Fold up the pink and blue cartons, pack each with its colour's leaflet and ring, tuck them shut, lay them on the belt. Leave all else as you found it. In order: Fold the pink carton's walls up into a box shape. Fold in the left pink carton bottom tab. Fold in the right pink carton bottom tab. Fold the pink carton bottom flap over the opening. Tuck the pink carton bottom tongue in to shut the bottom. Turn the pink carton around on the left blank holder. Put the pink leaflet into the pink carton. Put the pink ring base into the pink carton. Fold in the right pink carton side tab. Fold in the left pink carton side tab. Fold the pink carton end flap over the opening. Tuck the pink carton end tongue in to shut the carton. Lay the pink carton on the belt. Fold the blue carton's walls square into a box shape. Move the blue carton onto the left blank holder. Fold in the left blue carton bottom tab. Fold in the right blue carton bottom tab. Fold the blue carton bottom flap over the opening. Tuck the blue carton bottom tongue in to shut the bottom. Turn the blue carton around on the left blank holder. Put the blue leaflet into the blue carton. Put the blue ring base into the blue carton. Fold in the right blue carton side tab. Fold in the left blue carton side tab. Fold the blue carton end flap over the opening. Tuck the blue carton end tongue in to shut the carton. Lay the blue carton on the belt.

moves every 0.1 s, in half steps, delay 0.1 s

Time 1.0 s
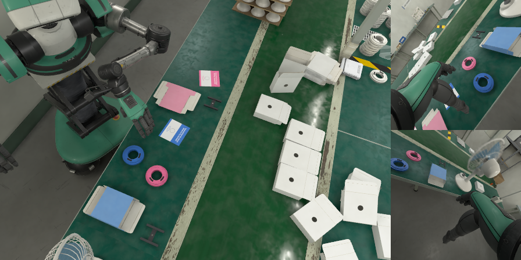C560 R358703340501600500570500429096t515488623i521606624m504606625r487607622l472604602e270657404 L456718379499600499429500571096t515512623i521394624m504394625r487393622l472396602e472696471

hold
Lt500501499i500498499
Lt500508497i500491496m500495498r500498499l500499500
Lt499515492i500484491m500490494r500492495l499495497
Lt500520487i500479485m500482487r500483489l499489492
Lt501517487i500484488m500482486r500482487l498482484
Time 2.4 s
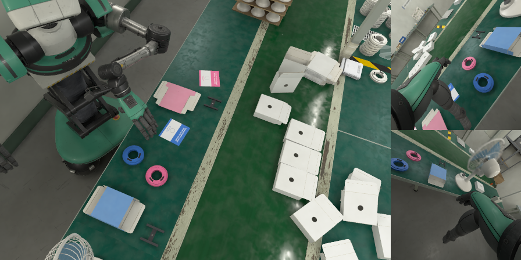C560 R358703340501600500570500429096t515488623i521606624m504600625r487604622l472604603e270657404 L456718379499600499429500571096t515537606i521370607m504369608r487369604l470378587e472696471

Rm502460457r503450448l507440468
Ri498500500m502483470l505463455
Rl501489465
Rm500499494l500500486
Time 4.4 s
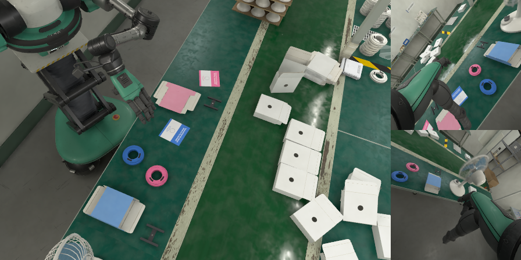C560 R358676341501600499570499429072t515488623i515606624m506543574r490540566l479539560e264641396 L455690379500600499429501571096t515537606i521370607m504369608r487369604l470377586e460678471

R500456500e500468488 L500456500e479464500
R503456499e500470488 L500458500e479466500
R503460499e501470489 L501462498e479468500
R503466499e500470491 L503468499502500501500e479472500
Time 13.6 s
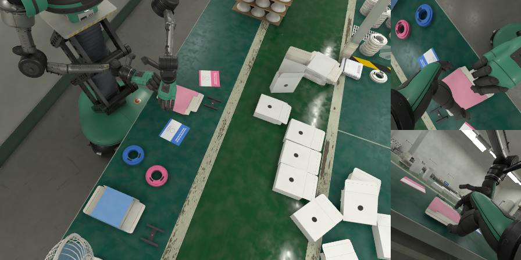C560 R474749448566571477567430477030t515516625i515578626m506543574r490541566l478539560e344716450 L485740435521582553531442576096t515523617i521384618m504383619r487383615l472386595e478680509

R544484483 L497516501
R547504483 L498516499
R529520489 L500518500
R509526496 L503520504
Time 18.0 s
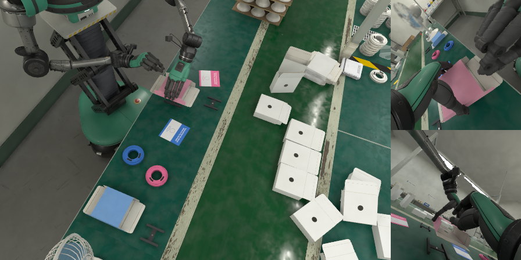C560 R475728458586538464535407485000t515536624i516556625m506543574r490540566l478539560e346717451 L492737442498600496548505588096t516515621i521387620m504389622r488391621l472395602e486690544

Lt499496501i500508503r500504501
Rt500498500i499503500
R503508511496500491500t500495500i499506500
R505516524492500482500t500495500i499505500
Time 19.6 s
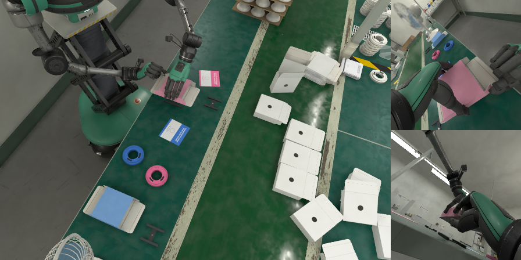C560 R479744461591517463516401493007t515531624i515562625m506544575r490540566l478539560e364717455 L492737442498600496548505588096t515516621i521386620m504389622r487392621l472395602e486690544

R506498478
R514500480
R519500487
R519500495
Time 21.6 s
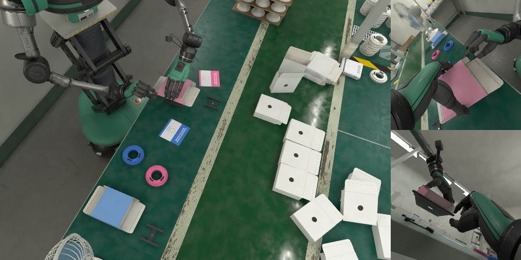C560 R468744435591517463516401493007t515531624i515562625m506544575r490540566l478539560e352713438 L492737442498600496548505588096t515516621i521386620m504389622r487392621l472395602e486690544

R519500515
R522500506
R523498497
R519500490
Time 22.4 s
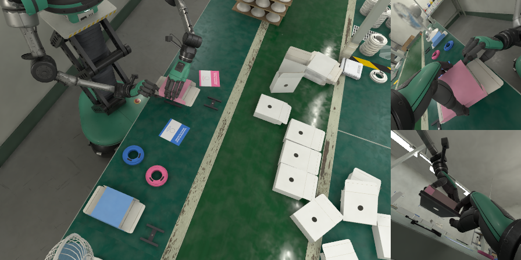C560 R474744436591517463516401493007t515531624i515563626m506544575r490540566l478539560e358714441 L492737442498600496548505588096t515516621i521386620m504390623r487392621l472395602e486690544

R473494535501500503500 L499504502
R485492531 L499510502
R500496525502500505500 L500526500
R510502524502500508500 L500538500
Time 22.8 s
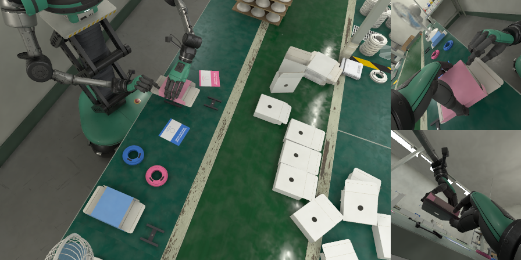C560 R470743442591519463517402493007t515531624i515563626m506543575r490540566l478539560e353714441 L492739442498600496548505588096t515516621i521386620m504390623r487392621l472395602e486691544

R513508521504500509500 L498548499
R511512518504500509500 L498550499
R507512513503500506500 L497542501
R504506509502500505500t500502500i500496499 L500526500500500500500t500495501i499510503m501501500
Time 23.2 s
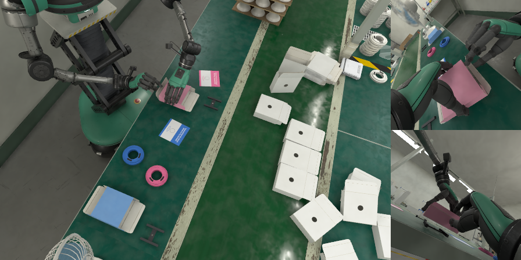C560 R472745446589526463524403490008t515531624i515563626m506543575r490540566l478539560e353715444 L492749442498600496548504588096t515516621i521386620m504390623r487392621l472395602e484693543

R503502504t500505500i500495500 L500514500
R502500501t500502499i500497499 L500508500
Rt501506498i501494498m500500498r500500498l501500499
R502500501t501510497i502490496m500500497r500500497l501500497 L500506500
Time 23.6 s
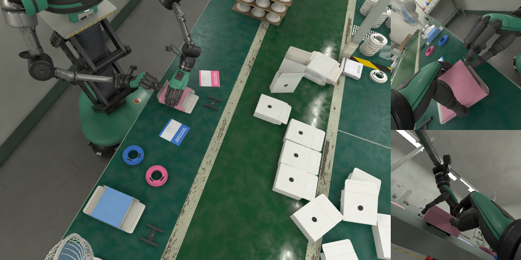C560 R473745447589527463525404490002t515534624i516558625m506544575r490540566l478539560e353715444 L492751442498600496548505588096t516516621i521387620m505390622r487392621l472395602e483694543

Rt501510497i502490497m500500497r500500497
Rt500503500i500497500m500500497r500500497l501500497
Rt500498501i499502501m500500497r500500497l501500497
Rt500495502i499506502m500500503r500500502l500500502
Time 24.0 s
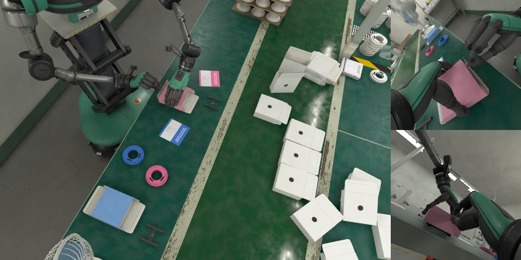C560 R473745447589527463525404490000t515540623i517552624m506544571r490540562l479539556e354715444 L492751442498600495548505588096t516516621i521387620m505390622r487392621l472395602e483694542

Rt499497502m500500502r500500502l500500502
Rm500500502
Rm500500502r500500502l500500502
Rt500497500
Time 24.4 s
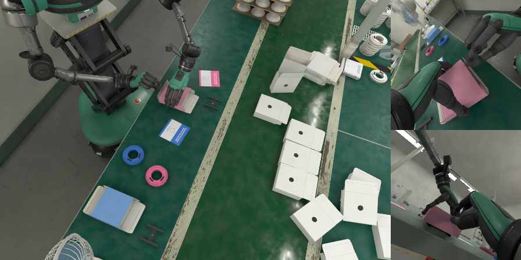C560 R473745447589527463525404490000t515538624i516557625m506544573r490540564l479539558e354715444 L492751442498600495548505588096t516516621i521387620m505390622r487392621l472395602e483694542

hold
Rt499496500 Lt499495501i500508503m499501500r501503501
Rt500499500
hold
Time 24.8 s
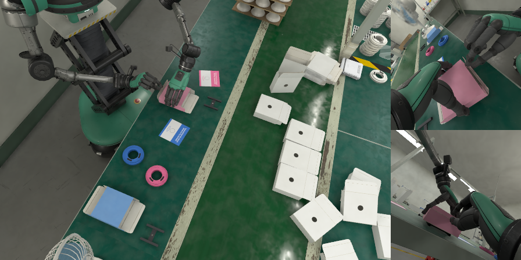C560 R473746447589527463525404490000t515535624i516558625m506544574r490540566l479539560e354715444 L492751442498600495548505588096t516516621i521387620m504390622r488392621l472395602e483694542

Rt500501500
hold
hold
hold
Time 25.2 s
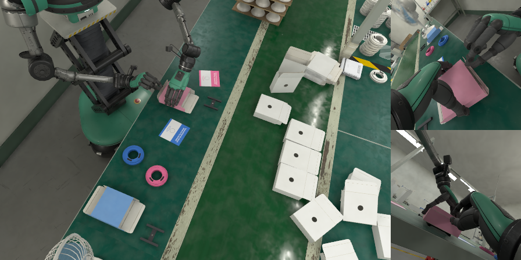C560 R473746447589527463525404490000t515536624i516558625m506544574r490540566l479539560e354715444 L492751442498600495548505588096t516516621i521387620m504390622r488392621l472395602e483694542

R500500500
hold
hold
hold
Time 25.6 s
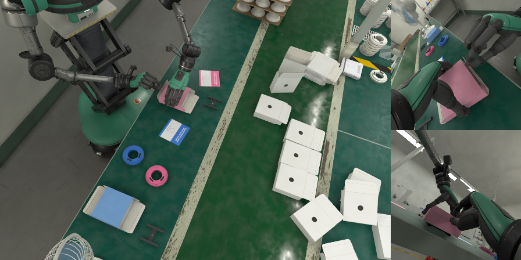C560 R473746447589527463525404490000t515536624i516558625m506544574r490540566l479539560e354715444 L492751442498600495548505588096t516516621i521387620m504390622r488392621l472395602e483694542

hold
hold
R507496499495500488500
R513492501492500477500
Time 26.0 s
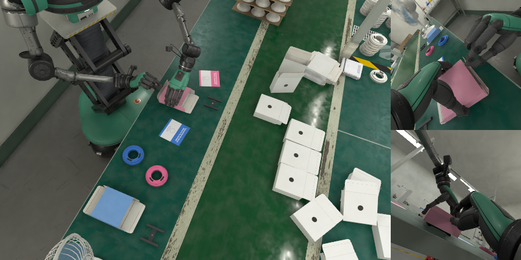C560 R473745447589527463525404490000t515536624i516558625m506544574r490540566l479539560e354715444 L492751442498600495548505588096t516516621i521387620m504390622r488392621l472395602e483694542

R518492501493500480500
R514496499497500489500
R500504500
R486510504
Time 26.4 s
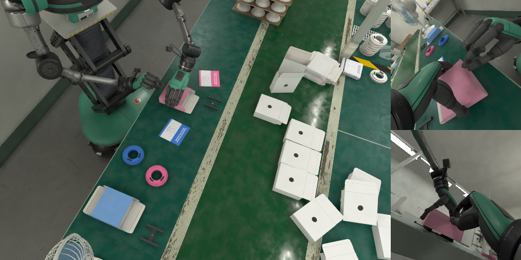C560 R476744447592514462513401494000t515536624i516558625m506544574r490540566l479539560e361716446 L492751442498600495548505588096t514516621i521387620m504390622r488392621l472395602e483694542

R488518505497500496500
R497518501497500494500 Li501509503r499503501
R509510496505500512500t500498501
R512502495514502536500t500495502e449502489
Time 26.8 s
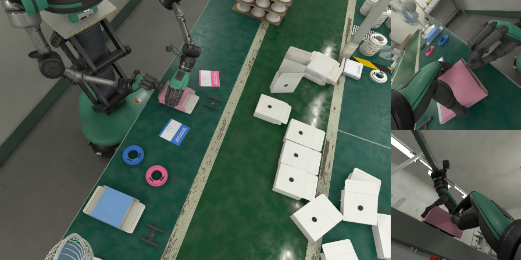C560 R474747447592512462511401496000t515540623i516558625m506544574r490540566l479539560e362716448 L492751442498600495548505588096t515516621i521388620m504390622r487392621l472395602e483694542

R508496493519502547500t500496501e429500488
R505496496520500550500t500499500e435500498
R504496497519498547500
R502496501516498541500t500501500i500499500
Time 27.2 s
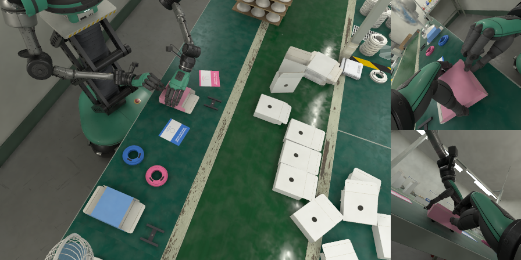C560 R476748447582545465542411482001t515535625i516558626m506544574r490540566l479539560e352716446 L492751442498600495548505588096t515516620i521388620m504390622r487392621l472395602e483694542

R497500501510498526500
R494506503505500512500
R489514503497502494500i500496499
R486518504491502479500
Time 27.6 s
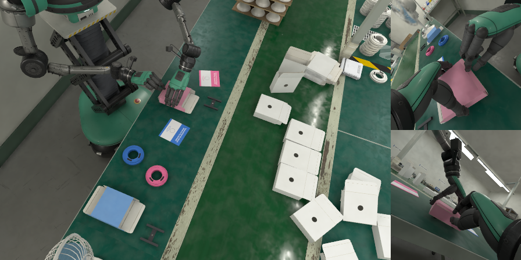C560 R475748447574560469555420477001t515536625i516560626m506544575r490540566l479539560e345717449 L492751442498600495548505588096t515516620i521388620m504390622r487392621l472395602e483694542

R486522504489500471500i500495499
R489522503487498470500
R497518501488498473500
R507512499490500476500i500496499 Li499508503m500501501r501503501
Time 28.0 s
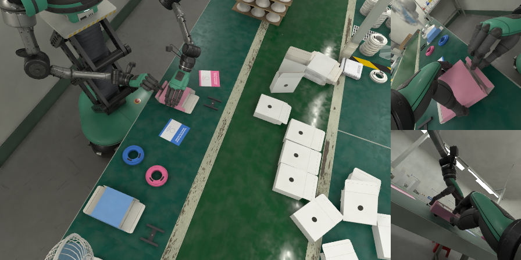C560 R472751448584542465539409484000t515536625i516558626m506544575r490540566l479539560e349716447 L492751442498600495548505588096t515516620i521388620m504390622r487392621l472395602e483694542

R514506496491500479500
R514506496492500482500
R512500495i501495498
R508494498499498497500
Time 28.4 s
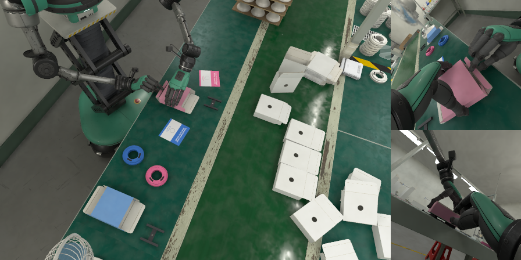C560 R474752447589528463526404489001t515536625i515559626m506544575r490540566l479539560e357716448 L492751442498600495548505588096t514516620i520388620m504390623r487392621l472395602e483694542

R506486497i501494498
R508480498499498497500
R508480498499500497500t500503499
R510482499500500500500t501506498
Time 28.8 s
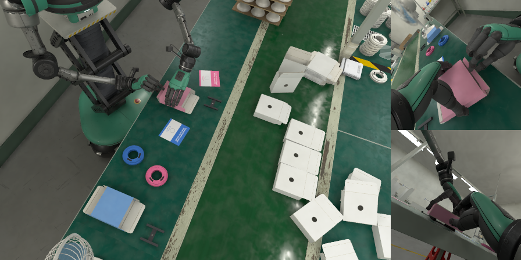C560 R475749447589528463526404489003t515531626i516555625m506544575r490540566l479539560e357716447 L492751442498600495548505588096t514516620i520388620m504390623r487392621l472395602e483694542

R508492498t501506498i499500500
R508496498i499503501
Ri499504501
R504498497
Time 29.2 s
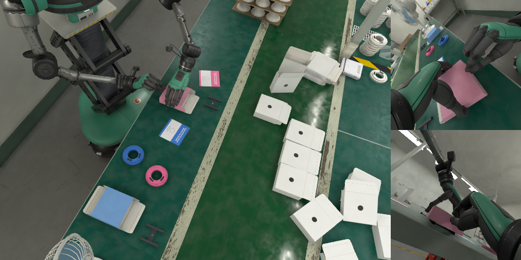C560 R476748447589529463527404489000t515536624i516555625m506544575r490540566l479539560e357716447 L492751442498600495548505588096t514515620i520388620m504390623r487392621l472395602e483694542

R492494502t500503500
R480488507
R477486508t499500500
R485486506t500498500
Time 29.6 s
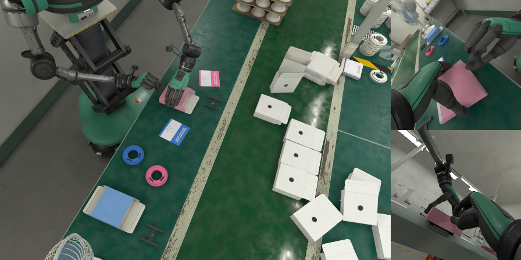C560 R474746448589529463526404489000t515539624i516557625m506544575r490540566l479539560e355716446 L492751442498600495548505588096t514515621i520388620m504390623r487392621l472395602e483694542

R495490502
R499496502
Lt501495501i501509503r500504501
hold
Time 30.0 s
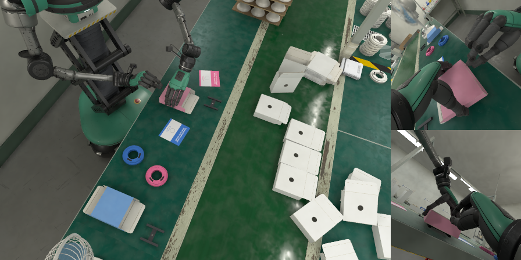C560 R473745448589528463526404489000t515537624i516557625m506544575r490540566l479539560e352716446 L492751442498600495548505588096t515515621i520388620m504390623r487392621l472395602e483694542

hold
hold
hold
hold
R480504507
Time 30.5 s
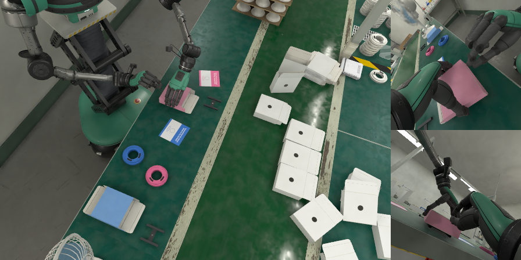C560 R473745448589528464526404489000t515537624i516557625m506544575r490540566l479539560e352716446 L492751442498600495548505588096t515515620i521388620m504390623r487392621l472395602e483694542

R460504505501502503500
R451494473512508516500
R455478429520514530500e414484486 L498504503502494501500
R457470409523518536500e412478489 L499498502502460501500e488516530
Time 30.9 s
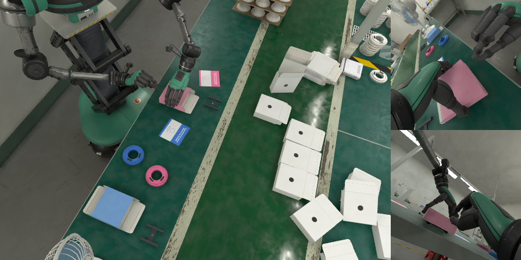C560 R467745447587533462530406486000t515537624i516557625m506544575r490540566l479539560e345715445 L492751442498600495548505588096t515515620i521388620m504390623r487392621l472395602e483694542

R457470409522518538500 L499492502501422498500e465540549
R459470413522518538500 L501486503501400498500e453548547
R461472414523516536500 L502482501499396497500e449546526
R461472409523518536500e472468457 L504478497499392497500t498495501
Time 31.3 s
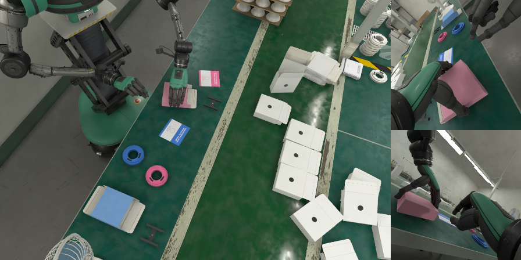C560 R457740429569560461550420466000t515537624i516557625m506544575r490540566l479539560e329711443 L492750442500600496506504600096t516515620i521388620m504390623r487392621l472395602e477701550

R460472404524518539500e484458431 L504480493499388497500
R458474403527518542500e495450419 L507484492499386497500
R458474403527518542500e502446419 L507494492499386497500
R469480430521514532500 L504502493499386497500e451514415
